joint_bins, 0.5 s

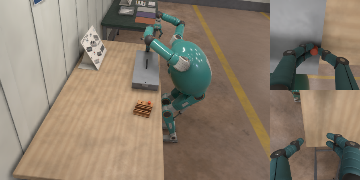R joints 134 132 -75 127 117 -110 27, 289 -439 163, 0 0 -100, 100 2 0, 60, tips 0 -39 145, 12 38 146, -12 38 146. L joints 145 10 -79 74 -68 88 5, 365 -213 104, -1 0 -100, 1 -100 0, 10, tips 0 14 144, 12 -11 146, -12 -14 145. Torso joints 337. Base. Camera 417 1870 1087, 1 -81 -58, -99 -8 8

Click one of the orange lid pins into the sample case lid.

128 128 128 128 128 128 128 122 128 128 128 128 128 128 128 128 128 128 128 128 128 128 128 128 0 128 133 131 128 124 130 128 124 131 128 128 128 128
